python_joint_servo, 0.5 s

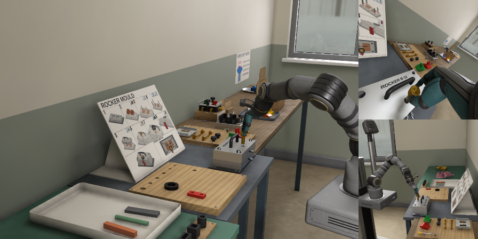R joints -73 50 -92 116 59 35 15, 523 -35 107, 23 16 -96, 61 -79 1, 10, tips 12 23 104, 13 56 105, 5 37 53. Torso joints 492. Base. Camera -260 1368 557, 60 -76 -25, -78 -62 2
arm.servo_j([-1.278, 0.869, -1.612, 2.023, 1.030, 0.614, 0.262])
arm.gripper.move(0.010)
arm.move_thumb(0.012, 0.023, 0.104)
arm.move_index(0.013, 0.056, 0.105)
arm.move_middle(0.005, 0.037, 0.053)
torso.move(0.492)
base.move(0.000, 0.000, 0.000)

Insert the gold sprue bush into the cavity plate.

arm.servo_j([-1.269, 0.866, -1.590, 2.030, 1.043, 0.592, 0.253])
arm.gripper.move(0.000)
arm.move_thumb(0.014, 0.038, 0.100)
arm.move_index(0.015, 0.040, 0.100)
arm.move_middle(0.005, 0.037, 0.054)
